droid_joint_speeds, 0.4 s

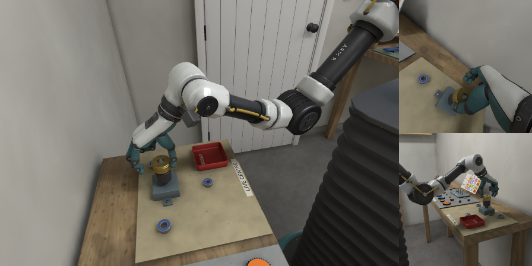R joints 30 8 89 0 -82 12, 582 -306 105, 0 0 -100, 97 -23 0, 63, tips 25 5 124, 24 83 125, 6 84 126, -10 40 66, -21 39 60. Torso joints 418. Base. Camera 659 123 492, -35 -73 -58, -88 47 -5

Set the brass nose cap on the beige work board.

[-0.09, -0.02, 0.14, -0.06, -0.06, 0.07, 0.38, -0.012, 0.011, 0.000, 0.000, 0.000, 0.000, 0.000, 0.000, 0.000, 0.000, 0.000, 0.000, 0.000, 0.000, 0.000, 0.000, 0.000, -0.001, -0.001]
